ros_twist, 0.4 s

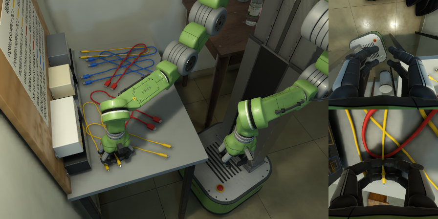R 602 -50 -3, 14 -2 -99, -99 9 -14, 0, tips 18 -6 130, 18 6 129, -18 11 129, -18 -10 129. L 278 198 50, 0 -1 -100, 94 -35 0, 20, tips 18 18 147, 18 -18 147, -18 -18 147, -18 18 147. Base. Camera 702 426 841, -34 -53 -78, -84 54 0

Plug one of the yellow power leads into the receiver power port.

right_twist: {linear: {x: 0.000, y: 0.002, z: 0.024}, angular: {x: 0.01, y: 0.05, z: 0.00}}
right_gripper: {position: 0.000}
right_thumb: {thumb_x: 0.000, thumb_y: 0.025, thumb_z: -0.023}
right_index: {index_x: 0.000, index_y: -0.031, index_z: -0.040}
right_middle: {middle_x: 0.000, middle_y: -0.034, middle_z: -0.038}
right_ring: {ring_x: 0.000, ring_y: 0.031, ring_z: -0.039}
left_twist: {linear: {x: 0.000, y: 0.000, z: 0.000}, angular: {x: 0.00, y: 0.00, z: 0.00}}
left_gripper: {position: 0.020}
left_thumb: {thumb_x: 0.000, thumb_y: 0.000, thumb_z: 0.000}
left_index: {index_x: 0.000, index_y: 0.000, index_z: 0.000}
left_middle: {middle_x: 0.000, middle_y: 0.000, middle_z: 0.000}
left_ring: {ring_x: 0.000, ring_y: 0.000, ring_z: 0.000}
cmd_vel: {linear: {x: 0.000, y: 0.000}, angular: {z: 0.000}}
